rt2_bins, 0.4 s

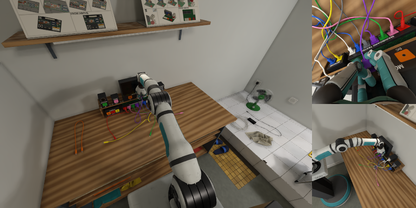R 864 -79 150, 26 -1 -96, 95 16 26, 32, tips 0 28 100, 14 -5 146, 16 16 149, -19 9 149, -15 -5 147. Base. Camera 20 153 866, 67 -30 -68, -41 -91 0

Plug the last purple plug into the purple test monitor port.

0 128 128 128 128 128 128 189 128 128 128 128 128 128 119 133 123 135 149 127 129 128 128 128 128 128
